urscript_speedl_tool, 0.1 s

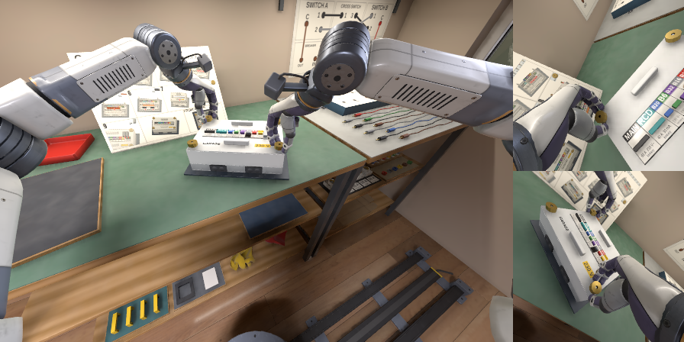R 60 238 378, 0 100 0, -47 0 88, 28, tips 15 25 125, 24 68 126, 6 68 125, -10 40 62, -21 39 56. L -161 237 545, 0 100 -1, -36 -1 -93, 28, tips 14 -25 125, 23 -68 126, 6 -68 125, -10 -41 63, -21 -40 57. Base. Head -2 41. Camera 335, 0 66 75, 100 0 0

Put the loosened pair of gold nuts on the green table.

speedl(in_tool([0.000, 0.000, 0.000, 0.00, 0.02, 1.84]), a=5) # right
rq_move(183) # right
set_thumb([0.000, 0.000, 0.000]) # right
set_index([0.000, 0.000, 0.000]) # right
set_middle([0.000, 0.000, 0.000]) # right
set_ring([0.000, 0.000, 0.000]) # right
set_little([0.000, 0.000, 0.000]) # right
speedl(in_tool([0.001, -0.004, 0.000, -0.04, -0.03, 1.86]), a=5) # left
rq_move(183) # left
set_thumb([0.000, 0.000, 0.000]) # left
set_index([0.000, 0.000, 0.000]) # left
set_middle([0.000, 0.000, 0.000]) # left
set_ring([0.000, 0.000, 0.012]) # left
set_little([0.000, 0.000, 0.000]) # left
set_base([0.000, 0.000, 0.00])
set_head([0.00, 0.00])
